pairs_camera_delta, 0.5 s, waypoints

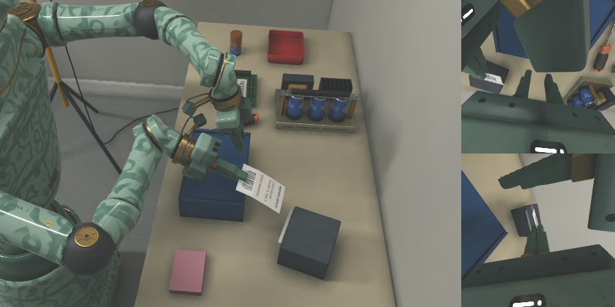R 23 50 1013, 90 42 12, 36 -55 -75, 0. L 22 -31 1082, 23 66 71, 9 -74 66, 28. Base. Camera 951, 3 -66 -75

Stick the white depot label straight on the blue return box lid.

R: position x=-89 y=-75 z=+91 rotation rx=-0.7 ry=-2.5 rz=-10.3 | L: position x=+0 y=+0 z=+1 | base forward=+0 left=+0 turn_left=+0.0
